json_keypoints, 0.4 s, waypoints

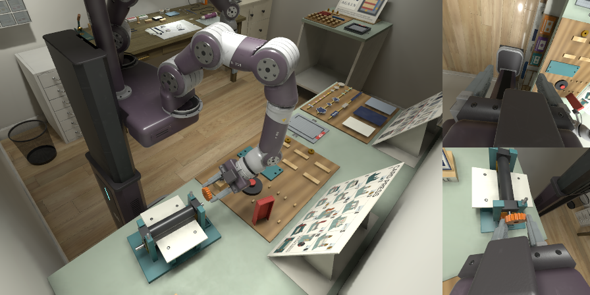R -6 -400 992, -65 40 -65, 15 90 40, 41. L 412 -42 1148, 0 0 -100, 0 -100 0, 94. Base. Camera -368 -769 1679, 53 49 -69, 71 -70 5
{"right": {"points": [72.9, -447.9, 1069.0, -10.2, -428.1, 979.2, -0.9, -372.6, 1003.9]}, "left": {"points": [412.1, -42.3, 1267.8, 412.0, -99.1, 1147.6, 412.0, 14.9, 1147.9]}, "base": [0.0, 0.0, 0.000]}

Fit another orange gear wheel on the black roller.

{"right": {"points": [69.8, -450.2, 1038.8, -12.5, -426.1, 950.9, -4.8, -379.3, 971.8]}, "left": {"points": [412.0, -42.6, 1267.7, 411.9, -99.4, 1147.6, 411.9, 14.6, 1147.9]}, "base": [0.1, 0.0, 0.000]}
